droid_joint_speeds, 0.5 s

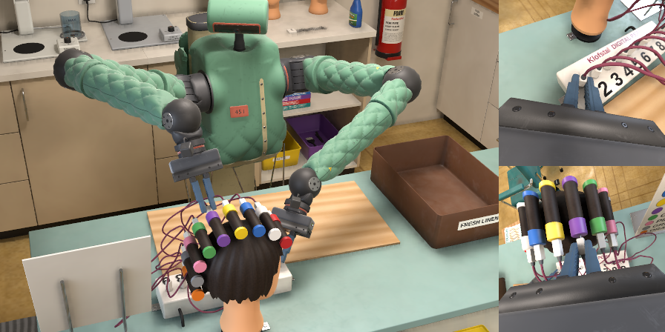R joints -40 133 47 79 -69 59 31, 949 -469 330, 57 6 -82, -10 -99 -14, 12. L joints 109 11 -111 86 81 -29 37, 901 -260 82, 48 -60 -64, -78 -63 0, 12. Torso joints 511. Base. Camera 2146 -909 1210, -78 35 -52, 41 91 0

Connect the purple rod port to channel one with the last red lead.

[-0.03, 0.03, 0.01, -0.06, 0.02, 0.00, -0.03, 1.00, -0.02, 0.00, -0.01, 0.00, -0.03, 0.01, 0.02, 1.00, 0.000, 0.000, 0.000, 0.000]
